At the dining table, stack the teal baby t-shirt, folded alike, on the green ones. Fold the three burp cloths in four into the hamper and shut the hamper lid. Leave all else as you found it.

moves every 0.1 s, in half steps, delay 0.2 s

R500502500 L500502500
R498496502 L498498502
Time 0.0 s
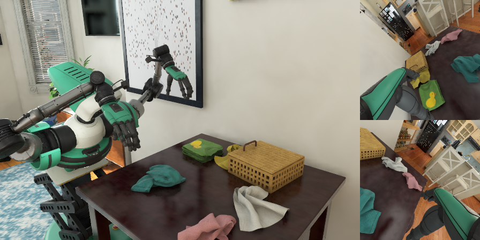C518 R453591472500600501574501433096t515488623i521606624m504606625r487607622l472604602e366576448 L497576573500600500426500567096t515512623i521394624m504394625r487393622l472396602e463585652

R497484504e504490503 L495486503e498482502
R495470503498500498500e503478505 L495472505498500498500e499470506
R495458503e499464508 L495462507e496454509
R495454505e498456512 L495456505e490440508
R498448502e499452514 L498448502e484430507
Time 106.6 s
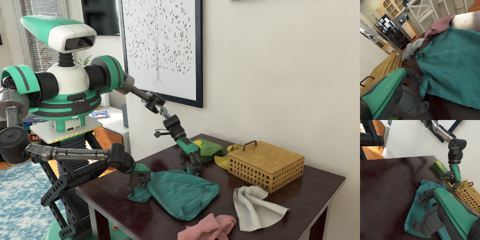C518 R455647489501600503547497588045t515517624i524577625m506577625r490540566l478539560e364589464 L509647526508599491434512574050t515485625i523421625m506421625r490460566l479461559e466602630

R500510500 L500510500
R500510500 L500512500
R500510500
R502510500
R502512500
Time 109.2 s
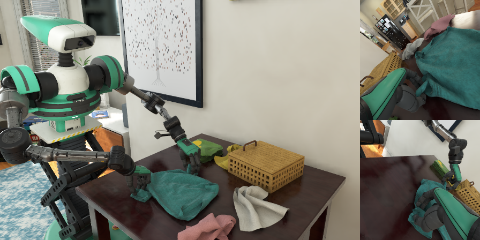C518 R456650489502600503547496588020t515531623i523567625m506567625r490540563l478540557e365590465 L509649525509599490434513574021t516466622i524431625m506430625r490460564l479461558e466602630

R498510498t500490501i501503500l501499501 Lt499517503
Rt500499501i501500500m501500500 Lt500506502i500501500m500501500
R500512498t501508499i500496499m500496499r500501499l501499499 Lt500496500i499504499m500504499r500500498l500500499
Rt501515497i499492499m500493498r500500497l500500497 L498514502t501489498i499507499m500507498r500500497l500500497
Rt501516496i499492499m499493498 Lt501487496i499508498m500507497r500500497l501500497
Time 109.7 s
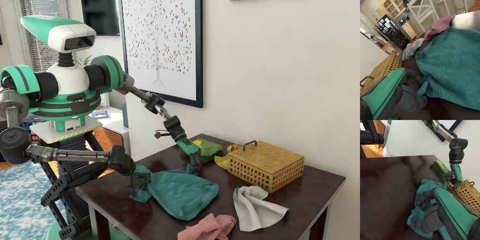C518 R456649489502600503547497588030t515525624i524570625m506570625r490540566l479539559e365590465 L510648525509599490434513574028t515472623i524429625m506430625r490460566l479461559e466602630

Rt501511497i499494499m500495499r500500497l501500497 L502510500t501488497i500507499m500506499r500500497
Rt501507498i499495499m500496499r500500497l501501498 Lt501493498i500505499m500504499r500500497l501499498
Rm500496499r500500497l501501498 L500506500m500503500r500500497l500500498
Rt500504499i500496499r500500497l500500498 L500508500t500496499i500504499m500503499r500500497l500500498
R498510500t500504499m500497500r500500497l500500498 Lm500503500r500500497l500500498
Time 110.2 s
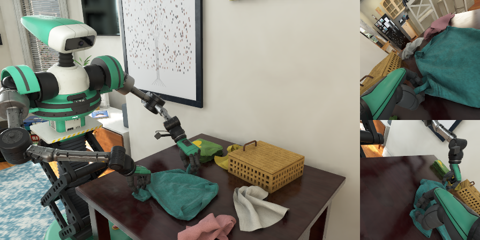C518 R456650489502600503547496588005t516541620i523561624m506562623r490540562l479540555e365590465 L509649526508599491434512574004t516458620i523438624m506439623r490460562l479461556e466602630

Rt501505499i500495500m500497500l500500498 L500510500i499504500m500503500l500499498
Ri499496500r500501498l500501498 Lr500499498l500499498
R498512500t501506498i499495499m500496499 L498512500t500497500
Rt501507498i499495499m500495499l500501499 L500512500t500495499i500505499m500503499r499499499l500499499
R498512498r499501499l500501499 Lt501494498m500504499r499499499l500499499
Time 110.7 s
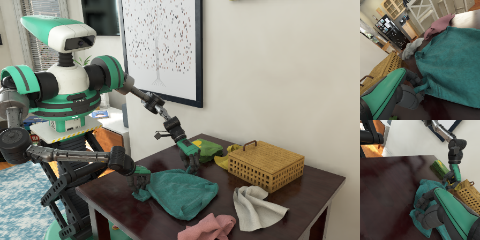C518 R456650489502600503547496588003t516542621i523559624m506559623r491540557l479541552e365590465 L509649525509599490434513574002t516457620i523440624m506441623r491459558l479460552e465602630

Rt501508498i500495499 Lt501493498i500506499
Rt501509497i500494498m500496498r499502499 Lm500505499r500499499
Rm500495498 Lr500498499
Ri499494498 Lt500492497i499506498m500505498
Li499507498m500506498
L498512500
R498510498
Rt501509497 Lt500491497
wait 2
R497500495i499493498 L499502504i499507498
R495486493m499495498 L498490510
R498468489 L500472512m499506497
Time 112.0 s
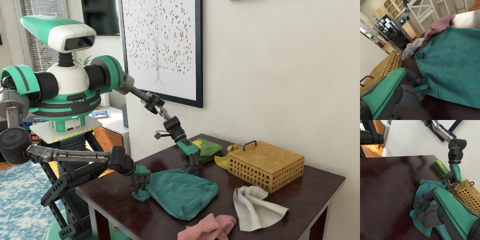C518 R456650489502600503547496588001t516542622i523559624m507558624r490543556l478542551e365590465 L510649525509599490434513574000t516457622i523441625m507442624r490457556l478458551e465602630

R499454486500502500500t501510496 L502456513t500490496
R497446483500508502500m500495498 L506448511500504500500
R498444479502514502500 L508446510500508500500
R501442474504518503500 L512444510500510500500
R503442472503520505500e493468484 L511444508500510500500
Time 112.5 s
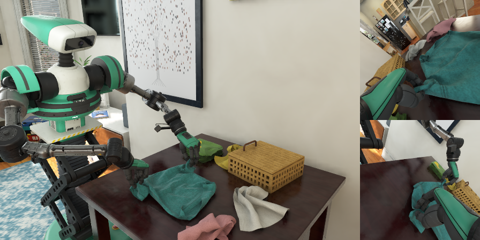C518 R455640486501600503549497587000t516542622i523557624m506557624r490543556l478542551e363586462 L510640528508599491434513574000t516457622i523442625m506442624r490457556l478458551e467598633

R505444470503520505500e496466487 L511444508500510500500
R507444471503520505500e498470489 L511442508500510500500
R509444471503520505500e502472490 L511442506500510500500
R511446473503518505500e503472492 L509444504500508500500
R512444476504518503500 L508446501500508500500
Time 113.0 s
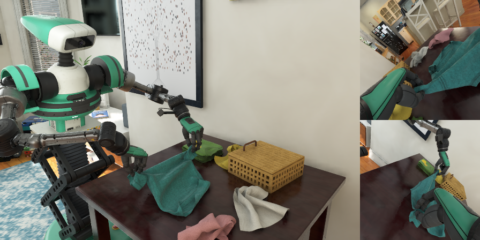C518 R456624478498600506564497577000t515542622i523557624m506557624r490543556l478542551e361579459 L513624531508599490442513580000t516457622i523442625m506442624r490457556l478458551e471590636

R516442478504518503500 L508444499498508500500
R518444479504514503500 L511444496498506500500
R520444479502512502500 L514444490498504500500
R522446478502512502500 L519446485498504500500
R522446478504512503500 L521446483498504500500
